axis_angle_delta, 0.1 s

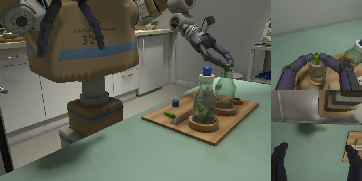R 327 -271 245, 0 0 -100, 0 100 0, 126, tips 0 -74 146, 0 74 147. L 505 136 165, 83 -22 -51, -26 -97 -1, 10, tips 0 13 146, 0 -13 147. Base. Camera 768 -539 302, -66 69 -31, 73 69 -2

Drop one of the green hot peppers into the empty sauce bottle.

right position: 0.0 0.0 0.0; rotation: -0.52 -0.86 0.01 0.1
left position: -0.1 0.0 -0.2; rotation: -0.31 0.92 0.23 0.1; gripper: 0.0; thumb: 0.0 -0.3 -0.1; index: 0.0 0.5 -0.2
base: 0.0 0.0 0.0
